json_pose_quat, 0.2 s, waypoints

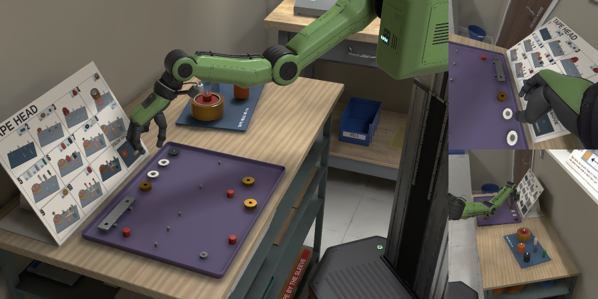R 747 -85 104, -1 0 -100, 99 15 -1, 33, tips 15 22 124, 24 71 126, 6 71 126, -10 40 66. Base. Camera 959 1217 918, -26 -80 -54, -95 31 -2
{"arm": {"position": [0.747, -0.085, 0.104], "rotation": [0.004, -0.652, -0.758, 0.001], "gripper": 0.033, "thumb": [0.015, 0.022, 0.124], "index": [0.024, 0.071, 0.126], "middle": [0.006, 0.071, 0.126], "ring": [-0.010, 0.040, 0.066]}, "base": [0.000, 0.000, 0.000]}

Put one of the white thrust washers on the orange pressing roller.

{"arm": {"position": [0.746, -0.084, 0.071], "rotation": [0.003, -0.652, -0.758, 0.002], "gripper": 0.034, "thumb": [0.015, 0.022, 0.125], "index": [0.024, 0.070, 0.126], "middle": [0.006, 0.071, 0.125]}}
